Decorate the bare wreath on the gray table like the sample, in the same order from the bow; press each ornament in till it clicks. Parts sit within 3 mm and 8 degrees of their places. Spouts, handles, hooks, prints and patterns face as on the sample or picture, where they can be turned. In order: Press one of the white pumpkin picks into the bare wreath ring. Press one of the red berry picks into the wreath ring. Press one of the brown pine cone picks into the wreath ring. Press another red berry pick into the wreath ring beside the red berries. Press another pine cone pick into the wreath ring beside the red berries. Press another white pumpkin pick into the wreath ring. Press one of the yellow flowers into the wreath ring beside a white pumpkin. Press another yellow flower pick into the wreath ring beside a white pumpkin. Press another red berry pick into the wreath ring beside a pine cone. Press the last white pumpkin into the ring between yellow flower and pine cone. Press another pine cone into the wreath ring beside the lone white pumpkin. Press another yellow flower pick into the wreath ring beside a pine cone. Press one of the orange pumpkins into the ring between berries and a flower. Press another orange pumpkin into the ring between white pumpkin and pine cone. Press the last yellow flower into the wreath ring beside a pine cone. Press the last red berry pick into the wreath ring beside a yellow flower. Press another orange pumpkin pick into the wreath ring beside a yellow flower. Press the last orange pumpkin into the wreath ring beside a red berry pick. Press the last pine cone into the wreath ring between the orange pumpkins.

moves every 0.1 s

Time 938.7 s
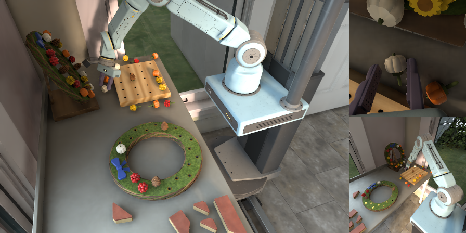C544 R418675484472588462419500559039e487571486

R497510495
R499505497
R501501498
R502500499
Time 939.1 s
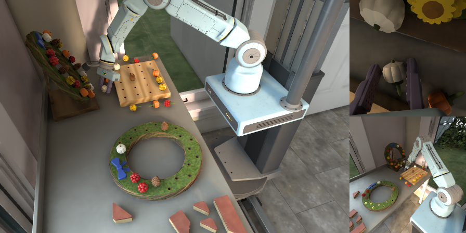C544 R418678483472588462419500559039e486573486

hold
hold
R500500500500500500461
hold
